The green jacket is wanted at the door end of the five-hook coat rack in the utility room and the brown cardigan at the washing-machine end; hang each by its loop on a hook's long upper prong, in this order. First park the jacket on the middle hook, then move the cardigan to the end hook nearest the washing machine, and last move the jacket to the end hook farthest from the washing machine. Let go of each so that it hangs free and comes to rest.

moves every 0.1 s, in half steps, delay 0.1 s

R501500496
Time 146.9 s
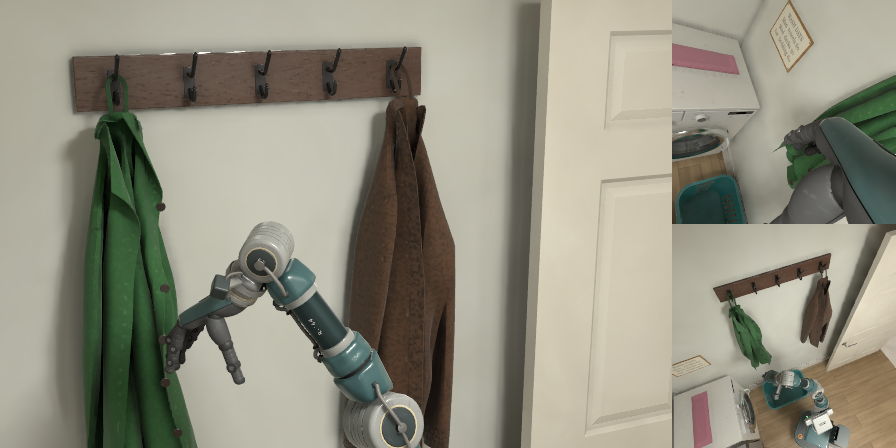C514 R448638568500600500409500541096t515488623i521606624m504606625r487607622l472604602e516658564

R501498497
R501492497e500494500
R503486495e503486501
R503478495e503478503
R501472497e501472504
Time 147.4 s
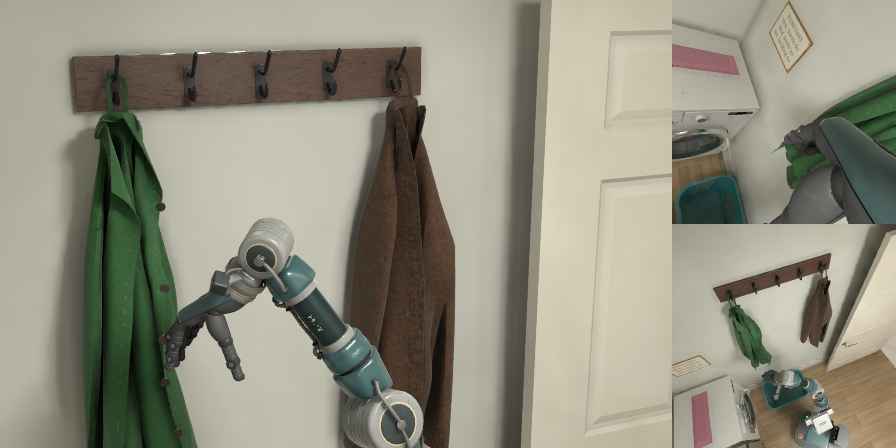C514 R448636568500600499409500541096t515488623i521606624m504606625r487607622l472604602e516656563

R501466497e501466502
R501460496e498462501
R501454496e492460496
R501448496e482460489
R501446496e474462483
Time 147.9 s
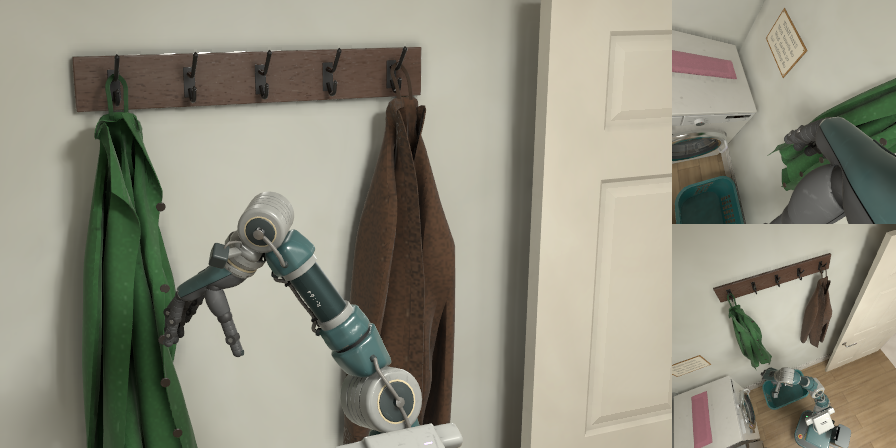C514 R448626568500600499409500541096t515488623i521606624m504606625r487607622l472604602e515647563

R501450496e482460489
R501454497e490460495
R503456497e498458501
R501458496e501458502
R501456496e500458500
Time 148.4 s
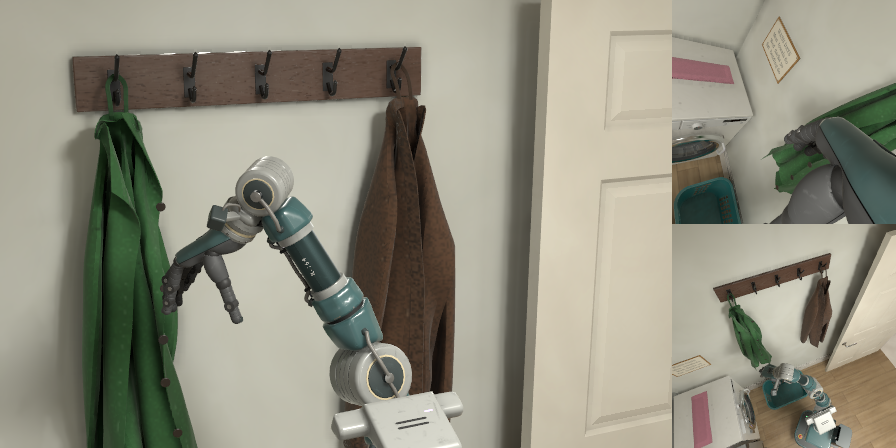C514 R448613568500600499409500541096t515488623i521606624m504606625r487607622l472604602e511636560

R501456496e497458499
R501458496e504456505
R501456497e501458504
R503454497e495458497
R503456495e497458499
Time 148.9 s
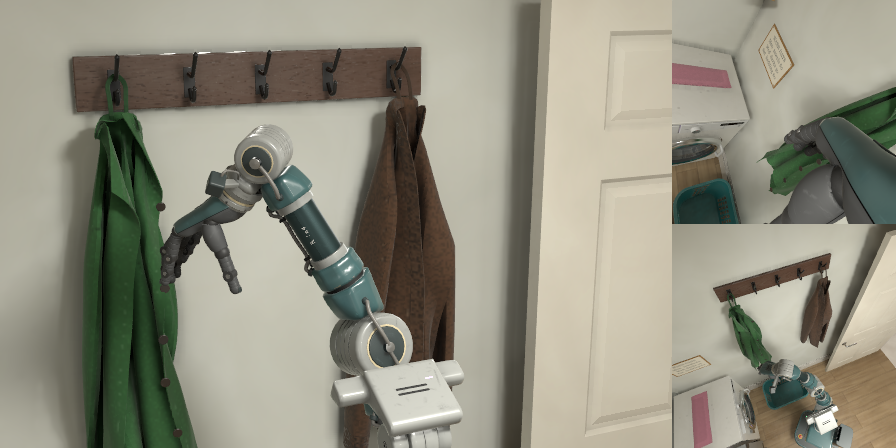C514 R448601568500600499409500541096t515488623i521606624m504606625r487607622l472604602e512625561

R500458494e506456505
R501456496e501456502
R503456497e501456502
R501458496e503458503
R501458496e506456506
